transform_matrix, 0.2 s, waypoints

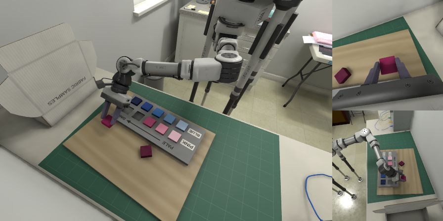R 920 -92 85, 66 15 -74, 21 -98 0, 43. Base. Camera 1041 312 587, -49 -42 -76, -69 72 6
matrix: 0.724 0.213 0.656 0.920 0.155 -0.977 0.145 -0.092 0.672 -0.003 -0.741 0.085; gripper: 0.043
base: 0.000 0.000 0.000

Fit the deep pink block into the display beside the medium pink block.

matrix: 0.725 0.234 0.648 0.866 0.170 -0.972 0.161 -0.077 0.668 -0.007 -0.744 0.083; gripper: 0.033
